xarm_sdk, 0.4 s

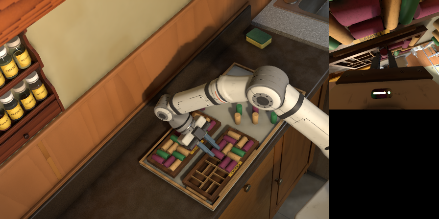R 490 207 959, -63 -26 -73, 10 -96 26, 21. Base. Camera -170 787 2174, 56 -36 -74, -66 -74 -14
arm.set_servo_cartesian([489.6, 206.7, 959.3, 160.9, 38.9, -6.2])
arm.set_gripper_position(160)
base.move(0.0, 0.0, 0.0)

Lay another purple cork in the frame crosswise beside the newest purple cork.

arm.set_servo_cartesian([489.1, 207.0, 958.8, 160.8, 39.0, -6.2])
arm.set_gripper_position(253)
base.move(0.1, 0.0, 0.0)
